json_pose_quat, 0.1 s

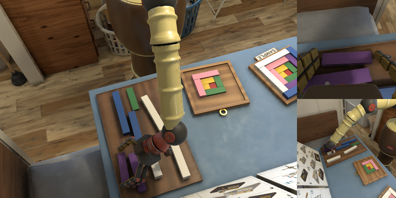R 578 -577 30, -32 -63 -70, -89 46 -1, 129. Camera 966 -683 1046, -46 30 -84, 62 78 -6
{"arm": {"position": [0.578, -0.577, 0.030], "rotation": [0.327, 0.477, -0.790, 0.202], "gripper": 0.129}}

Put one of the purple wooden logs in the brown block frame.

{"arm": {"position": [0.577, -0.577, 0.030], "gripper": 0.110}}
